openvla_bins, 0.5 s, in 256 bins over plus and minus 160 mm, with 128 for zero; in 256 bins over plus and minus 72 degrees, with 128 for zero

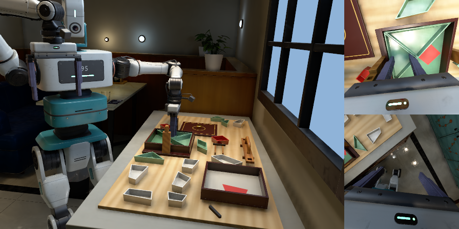R -380 -68 902, -4 96 28, -78 14 -61, 128. L 5 103 1359, -4 96 27, -14 27 -95, 52. Base. Camera 519, 4 -96 -27

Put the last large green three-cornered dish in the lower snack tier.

128 128 128 128 128 128 255 128 128 128 128 128 128 122 128 128 128
